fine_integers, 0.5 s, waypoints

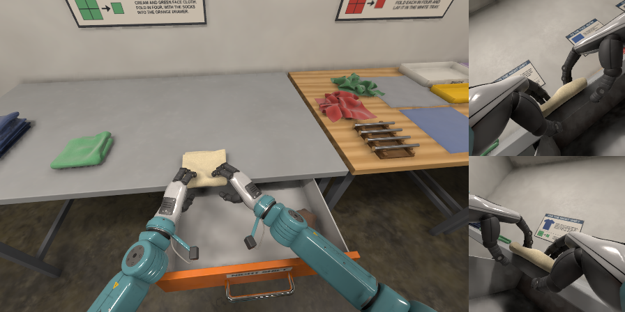R 525 -1 827, 55 63 -55, 57 20 80, 49, tips 15 14 124, 21 79 125, 4 77 125. L 525 81 828, 75 -27 -60, -60 10 -80, 48, tips 15 -15 125, 21 -79 125, 4 -77 125. Base. Head -6 46. Camera 172 -8 1306, 69 -7 -72, -10 -99 0
52471,-67,82746,12651,22805,13746,4889,1525,1417,12446,2074,7925,12507,392,7687,12493,52484,8083,82760,-15149,19244,-10442,4834,1501,-1471,12473,2134,-7905,12534,439,-7704,12503,0,0,0,-1012,7993

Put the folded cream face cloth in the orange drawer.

53234,-102,82719,12573,22706,13878,3980,1527,1938,12447,2074,7434,12507,390,7297,12495,53277,8184,82807,-15051,19148,-10536,3946,1503,-1992,12474,2135,-7423,12534,366,-7351,12495,0,8,0,-1021,8008
